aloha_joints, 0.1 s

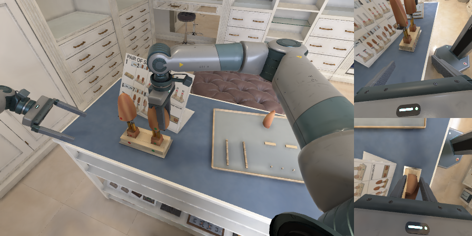R joints 88 33 -89 106 -91 90 -159, 574 -128 188, -3 1 -100, -79 61 2, 45. L joints 76 29 -90 36 139 -90 73, 721 221 134, -24 -75 -62, -95 30 0, 128. Torso joints 811. Base. Head -19 46. Camera 134 -26 677, 65 -23 -72, -33 -95 0
[1.334, 0.514, -1.562, 0.636, 2.417, -1.568, 1.275, 1.00, 1.532, 0.571, -1.562, 1.856, -1.584, 1.569, -2.770, 0.35, 0.811, 0.000, 0.000, 0.000, -0.333, 0.801]

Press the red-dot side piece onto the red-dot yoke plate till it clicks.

[1.334, 0.515, -1.562, 0.636, 2.417, -1.568, 1.275, 1.00, 1.543, 0.571, -1.555, 1.857, -1.572, 1.578, -2.770, 0.35, 0.811, 0.000, 0.000, 0.000, -0.332, 0.801]
